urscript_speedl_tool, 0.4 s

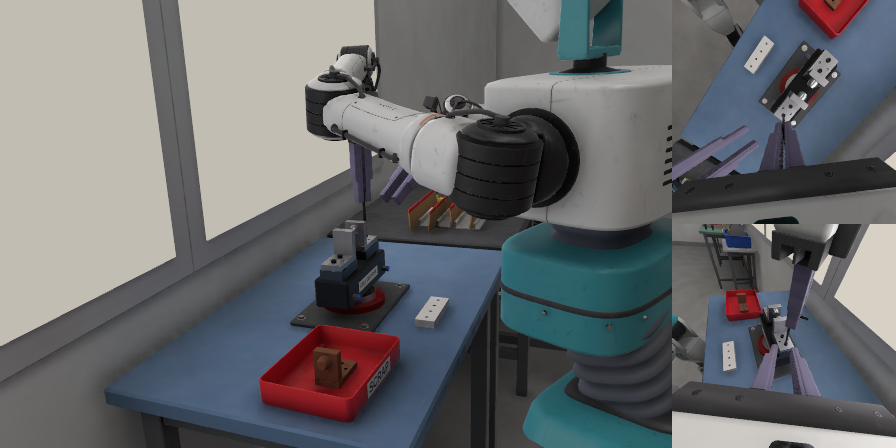R 101 304 1260, -61 58 -54, -66 0 75, 24. L 37 290 1219, 0 100 -1, -92 0 -39, 4. Base. Camera 1355, -2 27 96, 100 6 0

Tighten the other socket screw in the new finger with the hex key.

speedl(in_tool([0.000, 0.000, 0.000, 0.00, 0.00, 0.00]), a=5) # right
rq_move(208) # right
speedl(in_tool([0.005, 0.008, 0.000, 0.01, 0.00, -2.22]), a=5) # left
rq_move(254) # left
set_base([0.000, 0.000, 0.000])
